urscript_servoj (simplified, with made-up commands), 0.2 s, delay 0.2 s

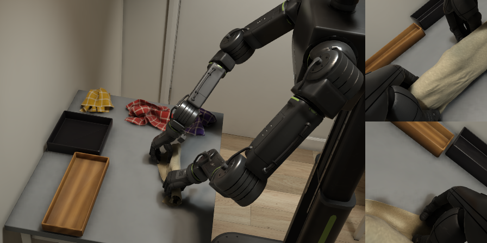R joints 41 18 -91 69 22 -47 81, 452 -28 16, -23 12 -97, 97 1 -23, 22, tips 13 23 104, 18 57 105, 3 57 104, -10 58 102, -23 58 92. L joints 37 32 -102 89 -11 -54 111, 390 94 16, 2 -12 -99, -100 -1 -2, 12, tips 15 -27 105, 18 -52 105, 3 -51 105, -11 -48 103, -24 -48 92. Torso joints 913. Base. Camera 336 1093 1111, 5 -78 -63, -98 -15 11
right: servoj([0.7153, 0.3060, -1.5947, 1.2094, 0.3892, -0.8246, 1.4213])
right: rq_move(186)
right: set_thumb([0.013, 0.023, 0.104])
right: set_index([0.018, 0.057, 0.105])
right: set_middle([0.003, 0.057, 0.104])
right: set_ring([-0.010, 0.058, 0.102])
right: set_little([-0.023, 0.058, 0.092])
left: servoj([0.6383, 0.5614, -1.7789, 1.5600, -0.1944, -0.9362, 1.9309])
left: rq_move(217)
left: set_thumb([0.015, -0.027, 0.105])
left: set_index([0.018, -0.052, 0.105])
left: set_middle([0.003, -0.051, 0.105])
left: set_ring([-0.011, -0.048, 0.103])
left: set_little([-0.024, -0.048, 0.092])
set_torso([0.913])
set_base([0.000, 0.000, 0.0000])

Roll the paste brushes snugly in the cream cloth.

right: servoj([0.6760, 0.3260, -1.5883, 1.2585, 0.2414, -0.8348, 1.5098])
right: rq_move(133)
right: set_thumb([0.012, 0.014, 0.104])
right: set_index([0.018, 0.062, 0.105])
right: set_middle([0.003, 0.068, 0.105])
right: set_ring([-0.010, 0.063, 0.102])
right: set_little([-0.023, 0.064, 0.092])
left: servoj([0.6391, 0.5612, -1.7790, 1.5596, -0.1927, -0.9361, 1.9299])
left: rq_move(255)
left: set_thumb([0.013, -0.039, 0.101])
left: set_index([0.018, -0.045, 0.103])
left: set_middle([0.004, -0.049, 0.104])
left: set_ring([-0.010, -0.046, 0.102])
left: set_little([-0.023, -0.047, 0.092])
